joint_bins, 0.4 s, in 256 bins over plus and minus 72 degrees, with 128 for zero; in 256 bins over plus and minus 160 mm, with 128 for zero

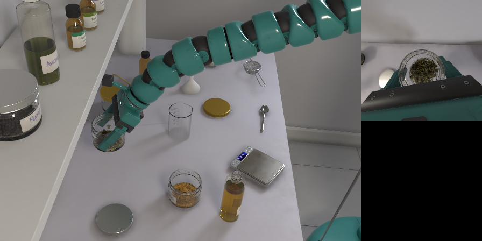R joints 15 24 10 -1 17 -10 -14, 800 -586 895, 56 -31 -77, -49 -87 0, 83. Torso joints 799. Camera 1225 169 1665, -52 -56 -64, -76 64 5

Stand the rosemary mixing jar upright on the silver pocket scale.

129 128 128 129 127 128 129 159 130
